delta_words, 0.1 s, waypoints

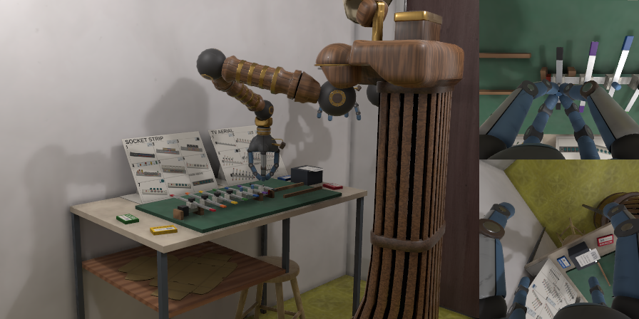R 516 255 2757, 0 100 0, -54 0 -84, 195, tips 0 -110 179, 109 0 179, 0 109 179, -109 0 179. L 100 458 2203, 0 100 0, -4 0 -100, 9, tips 0 14 179, 15 0 178, 0 -15 179, -14 0 179. Base. Camera 573, 0 17 98, 100 0 0

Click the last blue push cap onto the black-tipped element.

R right 0 tipaway 0 L down 4 close 9t500494497i494500497m499507496r509500495 B500499500
